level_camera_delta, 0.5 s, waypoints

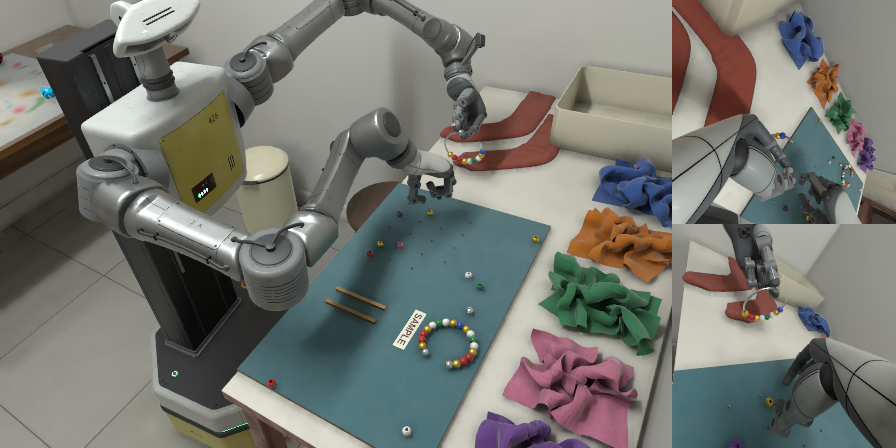R 128 732 910, 2 100 0, 98 -2 18, 10, tips 17 32 122, 18 70 123, 7 47 80, -11 43 71. L 212 647 1043, -44 17 -88, -59 -80 14, 1, tips 17 -39 134, 17 -63 135, 7 -49 68, -11 -47 60. Camera 786, -7 65 76, 99 11 0

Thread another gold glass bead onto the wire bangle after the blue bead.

R500539499500500500499i500500500m500500500r499500499 L500500500500500500499t508485495i503517493m500500500r500500500
